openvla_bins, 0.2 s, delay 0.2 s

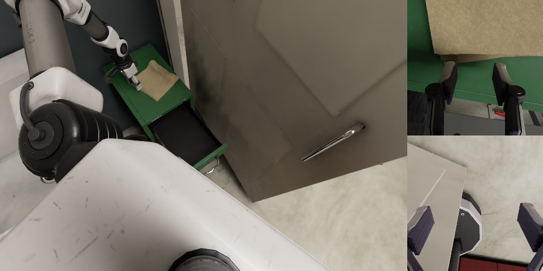R 504 63 685, 0 38 92, 80 55 -23, 96. L -316 -238 920, 1 38 92, 75 61 -26, 43. Camera 1421, 0 -38 -93

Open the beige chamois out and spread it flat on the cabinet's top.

128 128 128 128 128 128 255 128 130 132 128 128 128 115
